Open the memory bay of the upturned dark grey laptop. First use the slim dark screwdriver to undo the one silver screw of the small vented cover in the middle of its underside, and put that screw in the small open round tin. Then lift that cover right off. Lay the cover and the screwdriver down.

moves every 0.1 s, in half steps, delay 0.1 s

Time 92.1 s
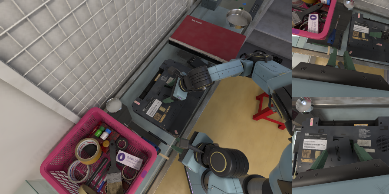C564 R519676335453587516532500595084e613647351 L521658273453582534558500581022e540630182

hold
R500502500
R500502500
hold
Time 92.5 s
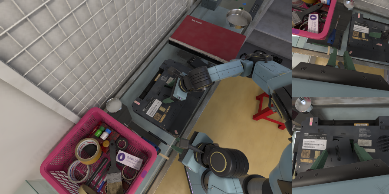C564 R519676335453587516532500595084e613647351 L521658273453582534558500581022e540630182

R500502500500500500497
hold
hold
R500500500500500502497
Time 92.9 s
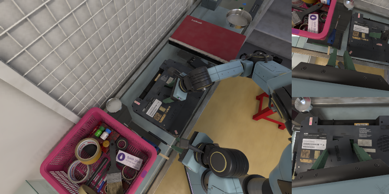C564 R519677335453587516532500595081e613648351 L521658273453582534558500581022e540630182

hold
R500500500500500500497
hold
R500500500500500500497
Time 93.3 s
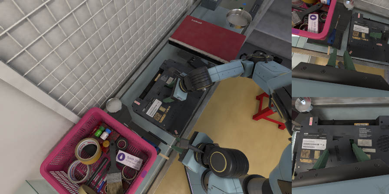C564 R519677335452586516532500595075e613648351 L521658273453582534558500581022e540630182

hold
R500500500500500500497
hold
R500502500500500500497
